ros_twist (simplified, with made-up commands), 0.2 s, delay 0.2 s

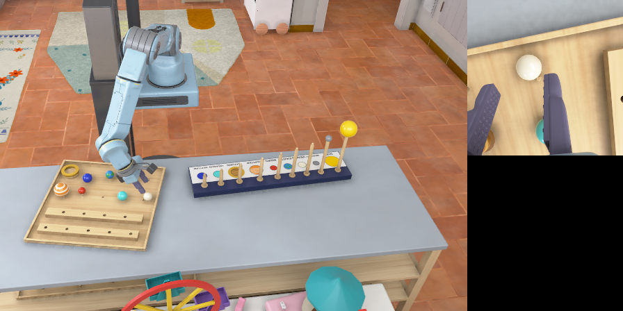R -52 -551 77, 41 -9 -91, -20 -98 1, 43. Camera 26 -1695 1199, 15 75 -65, 99 -15 5

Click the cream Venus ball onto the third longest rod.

twist: {linear: {x: 0.000, y: 0.000, z: 0.000}, angular: {x: 0.00, y: 0.00, z: 0.00}}
gripper: {position: 0.043}
